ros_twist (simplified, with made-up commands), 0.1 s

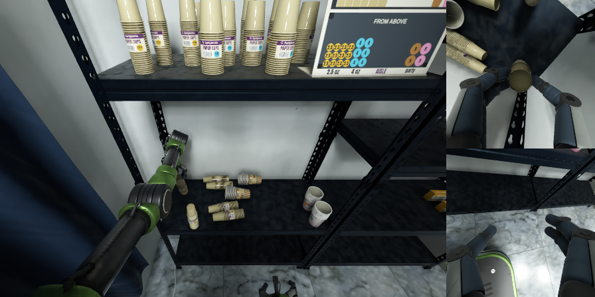R 308 -218 595, 59 -32 -74, -10 -94 32, 81, tips 0 -50 145, 12 48 147, -12 48 147. L 737 241 753, 1 -13 -99, -46 88 -12, 31, tips 0 25 145, 12 -23 146, -12 -23 146. Base. Head 0 38. Camera 119 0 1436, 79 0 -62, 0 -100 0

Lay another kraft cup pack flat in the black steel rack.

right_twist: {linear: {x: 0.000, y: 0.000, z: 0.000}, angular: {x: 0.00, y: 0.00, z: 0.00}}
right_gripper: {position: 0.081}
right_thumb: {thumb_x: 0.000, thumb_y: 0.000, thumb_z: 0.000}
right_index: {index_x: 0.000, index_y: 0.000, index_z: 0.000}
right_middle: {middle_x: 0.000, middle_y: 0.000, middle_z: 0.000}
left_twist: {linear: {x: -0.056, y: 0.038, z: 0.001}, angular: {x: 0.09, y: 0.27, z: -0.71}}
left_gripper: {position: 0.016}
left_thumb: {thumb_x: 0.000, thumb_y: 0.000, thumb_z: 0.000}
left_index: {index_x: 0.000, index_y: 0.000, index_z: 0.000}
left_middle: {middle_x: 0.000, middle_y: 0.000, middle_z: 0.000}
cmd_vel: {linear: {x: 0.000, y: 0.000}, angular: {z: 0.00}}
head: {pan: 0.00, tilt: 0.00}
